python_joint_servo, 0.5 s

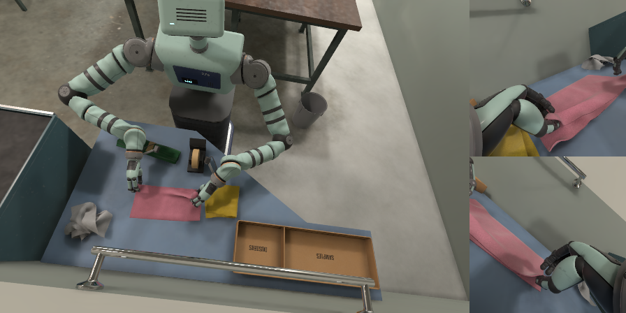R joints 62 64 -63 123 20 -76 115, 591 -160 23, 49 14 -86, 87 0 50, 12, tips 13 27 104, 18 51 105, 3 52 105. L joints 51 45 -37 108 52 -54 74, 598 63 20, 12 -57 -81, -96 14 -24, 12, tips 12 -27 104, 18 -52 105, 3 -52 105. Torso joints 121. Base. Camera 809 156 875, -44 5 -90, -12 99 11
right.servo_j([1.090, 1.117, -1.104, 2.146, 0.347, -1.326, 2.015])
right.gripper.move(0.012)
right.move_thumb(0.013, 0.027, 0.104)
right.move_index(0.018, 0.051, 0.105)
right.move_middle(0.003, 0.052, 0.105)
left.servo_j([0.896, 0.787, -0.640, 1.884, 0.903, -0.936, 1.293])
left.gripper.move(0.012)
left.move_thumb(0.012, -0.027, 0.104)
left.move_index(0.018, -0.052, 0.105)
left.move_middle(0.003, -0.052, 0.105)
torso.move(0.121)
base.move(0.000, 0.000, 0.000)

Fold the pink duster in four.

right.servo_j([1.088, 1.121, -1.101, 2.156, 0.352, -1.332, 2.016])
right.gripper.move(0.024)
right.move_thumb(0.013, 0.020, 0.104)
right.move_index(0.018, 0.058, 0.105)
right.move_middle(0.003, 0.059, 0.105)
left.servo_j([0.903, 0.791, -0.642, 1.894, 0.907, -0.962, 1.303])
left.gripper.move(0.027)
left.move_thumb(0.012, -0.019, 0.104)
left.move_index(0.018, -0.060, 0.105)
left.move_middle(0.003, -0.060, 0.105)
